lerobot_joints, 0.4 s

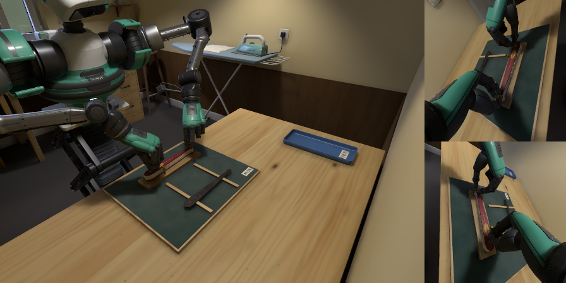R joints 83 53 -85 118 -113 52 -161, 470 -64 71, 0 0 -100, 64 77 0, 0, tips 15 41 124, 24 50 125, 7 50 126, -10 41 60, -22 40 55. L joints 125 52 -132 121 74 -32 31, 468 108 66, -1 1 -100, -71 70 2, 9, tips 15 -34 124, 24 -58 125, 6 -58 125, -10 -43 56, -22 -42 51. Torso joints 218. Base. Camera 981 -398 508, -54 66 -52, 78 63 -1
{"right_j1.pos": 83.3, "right_j2.pos": 53.2, "right_j3.pos": -84.7, "right_j4.pos": 118.0, "right_j5.pos": -113.0, "right_j6.pos": 52.3, "right_j7.pos": -161.4, "right_grip.pos": 0, "right_thumb_x.pos": 15.2, "right_thumb_y.pos": 41.1, "right_thumb_z.pos": 124.4, "right_index_x.pos": 23.6, "right_index_y.pos": 50.4, "right_index_z.pos": 125.3, "right_middle_x.pos": 6.6, "right_middle_y.pos": 50.2, "right_middle_z.pos": 125.5, "right_ring_x.pos": -9.8, "right_ring_y.pos": 41.2, "right_ring_z.pos": 60.5, "right_little_x.pos": -21.5, "right_little_y.pos": 40.4, "right_little_z.pos": 54.9, "left_j1.pos": 124.7, "left_j2.pos": 52.2, "left_j3.pos": -131.5, "left_j4.pos": 120.7, "left_j5.pos": 73.6, "left_j6.pos": -31.5, "left_j7.pos": 31.3, "left_grip.pos": 9, "left_thumb_x.pos": 15.3, "left_thumb_y.pos": -33.8, "left_thumb_z.pos": 123.9, "left_index_x.pos": 24.2, "left_index_y.pos": -57.5, "left_index_z.pos": 125.0, "left_middle_x.pos": 6.3, "left_middle_y.pos": -57.8, "left_middle_z.pos": 124.7, "left_ring_x.pos": -10.1, "left_ring_y.pos": -43.1, "left_ring_z.pos": 55.7, "left_little_x.pos": -22.1, "left_little_y.pos": -41.8, "left_little_z.pos": 50.7, "t1.pos": 217.9, "forward.pos": 0.0, "left.pos": 0.0, "turn_left.pos": 0.0}

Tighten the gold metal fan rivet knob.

{"right_j1.pos": 83.7, "right_j2.pos": 53.4, "right_j3.pos": -84.4, "right_j4.pos": 118.5, "right_j5.pos": -112.7, "right_j6.pos": 52.7, "right_j7.pos": -161.3, "right_grip.pos": 0, "right_thumb_x.pos": 15.3, "right_thumb_y.pos": 44.8, "right_thumb_z.pos": 123.4, "right_index_x.pos": 23.7, "right_index_y.pos": 48.8, "right_index_z.pos": 124.9, "right_middle_x.pos": 6.3, "right_middle_y.pos": 48.7, "right_middle_z.pos": 124.8, "right_ring_x.pos": -9.9, "right_ring_y.pos": 41.3, "right_ring_z.pos": 60.2, "right_little_x.pos": -21.2, "right_little_y.pos": 40.4, "right_little_z.pos": 54.9, "left_j1.pos": 113.8, "left_j2.pos": 53.6, "left_j3.pos": -118.8, "left_j4.pos": 109.2, "left_j5.pos": 113.9, "left_j6.pos": -39.5, "left_j7.pos": -34.9, "left_grip.pos": 0, "left_thumb_x.pos": 15.2, "left_thumb_y.pos": -42.8, "left_thumb_z.pos": 121.4, "left_index_x.pos": 22.3, "left_index_y.pos": -52.5, "left_index_z.pos": 124.0, "left_middle_x.pos": 6.3, "left_middle_y.pos": -53.2, "left_middle_z.pos": 123.3, "left_ring_x.pos": -10.3, "left_ring_y.pos": -43.5, "left_ring_z.pos": 55.6, "left_little_x.pos": -21.6, "left_little_y.pos": -41.7, "left_little_z.pos": 50.8, "t1.pos": 214.8, "forward.pos": -0.1, "left.pos": 0.3, "turn_left.pos": 0.0}
